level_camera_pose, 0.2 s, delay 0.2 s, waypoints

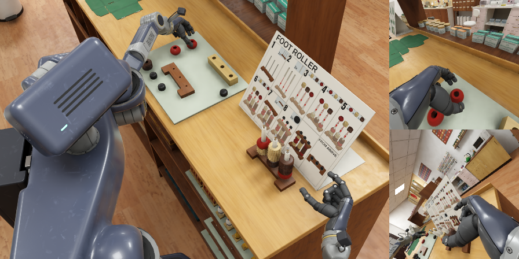R 225 950 557, -49 1 87, 87 0 49, 50, tips 15 3 124, 15 91 125, 6 44 75, -10 40 66, -21 39 60. L -123 1063 1324, 50 86 1, 1 0 -100, 54, tips 15 -12 125, 23 -81 125, 6 -81 125, -10 -41 66, -21 -39 60. Base. Camera 1972, -8 78 62, 100 10 0
R556738389451501587587500549050t500500500i500500500m500500500r500500500l500500500 L469766581550586501501500400054t500500500i500500500m500500500r500500500l500500500 B500500500

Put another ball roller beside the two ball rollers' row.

R556737389m500500499r500500499 L469773581550587500500499400039t500492500i500506500m500506500l500500499
